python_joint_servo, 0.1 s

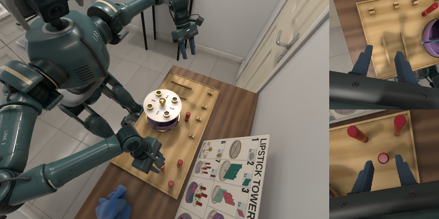R joints 95 50 -100 108 -111 70 61, 529 -209 89, 43 1 -90, 3 -100 0, 40. L joints 98 76 -79 122 -88 79 21, 437 281 211, 42 -21 -88, -45 -89 0, 42. Torso joints 320. Base. Camera 598 -297 701, -23 45 -86, 89 45 0
right.servo_j([1.661, 0.874, -1.746, 1.893, -1.945, 1.218, 1.072])
right.gripper.move(0.040)
left.servo_j([1.716, 1.332, -1.375, 2.134, -1.531, 1.376, 0.365])
left.gripper.move(0.042)
torso.move(0.320)
base.move(0.000, 0.000, 0.000)

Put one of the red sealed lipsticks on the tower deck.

right.servo_j([1.644, 0.850, -1.782, 1.851, -1.967, 1.171, 1.074])
